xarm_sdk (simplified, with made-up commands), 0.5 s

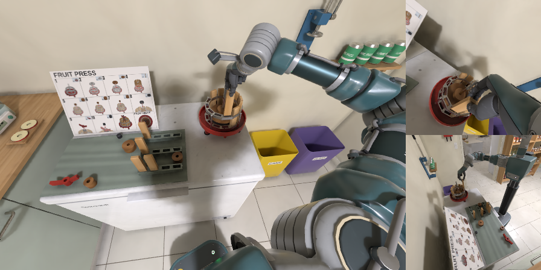R 506 -351 265, 3 0 -100, 93 -37 2, 7, tips 15 36 124, 23 57 126, 6 58 125, -10 40 61, -20 38 54. Base. Camera 121 -40 601, 56 -29 -77, -46 -89 0
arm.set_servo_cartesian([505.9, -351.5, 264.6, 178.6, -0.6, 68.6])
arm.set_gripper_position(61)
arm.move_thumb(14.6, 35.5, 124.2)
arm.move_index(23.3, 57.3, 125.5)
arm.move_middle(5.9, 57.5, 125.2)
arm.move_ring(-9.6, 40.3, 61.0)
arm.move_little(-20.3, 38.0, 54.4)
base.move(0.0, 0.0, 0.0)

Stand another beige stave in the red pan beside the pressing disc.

arm.set_servo_cartesian([505.8, -351.7, 230.2, 178.6, -0.6, 68.5])
arm.set_gripper_position(0)
arm.move_thumb(16.8, 52.7, 117.9)
arm.move_index(21.8, 49.0, 122.7)
arm.move_middle(5.5, 49.4, 121.6)
arm.move_ring(-9.7, 40.4, 61.0)
arm.move_little(-19.8, 38.0, 54.2)
base.move(0.0, 0.1, 0.0)
